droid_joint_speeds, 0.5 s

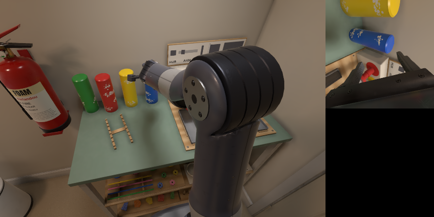R joints -11 22 89 -51 23 -53, 644 43 238, 81 -15 -56, 58 30 76, 88. Torso joints 407. Base. Head -12 44. Camera 21 137 637, 70 -15 -69, -21 -98 0

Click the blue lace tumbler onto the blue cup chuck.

[-0.13, 0.18, 0.00, -0.88, 0.04, -0.08, 0.20, 0.000, 0.000, 0.000, 0.000, 0.00, 0.00]
